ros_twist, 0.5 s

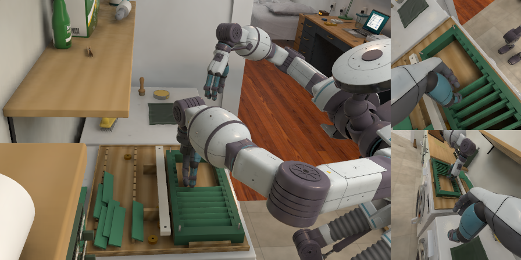R 557 -397 196, 0 0 -100, 59 81 0, 56, tips 21 19 153, 34 96 154, 9 96 155. L 701 33 63, 2 51 -86, 3 86 51, 17, tips 22 -39 153, 30 -76 155, 5 -76 155. Base. Camera 873 1059 825, -14 -87 -48, -99 12 7

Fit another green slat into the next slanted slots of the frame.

right_twist: {linear: {x: 0.000, y: 0.000, z: 0.000}, angular: {x: 0.00, y: 0.00, z: 0.00}}
right_gripper: {position: 0.056}
right_thumb: {thumb_x: 0.000, thumb_y: 0.000, thumb_z: 0.000}
right_index: {index_x: 0.000, index_y: 0.000, index_z: 0.000}
right_middle: {middle_x: 0.000, middle_y: 0.000, middle_z: 0.000}
left_twist: {linear: {x: 0.064, y: 0.077, z: 0.084}, angular: {x: -0.30, y: -0.19, z: -0.04}}
left_gripper: {position: 0.016}
left_thumb: {thumb_x: -0.001, thumb_y: -0.002, thumb_z: 0.000}
left_index: {index_x: 0.000, index_y: 0.000, index_z: 0.000}
left_middle: {middle_x: 0.000, middle_y: 0.000, middle_z: 0.000}
cmd_vel: {linear: {x: 0.000, y: 0.000}, angular: {z: 0.000}}
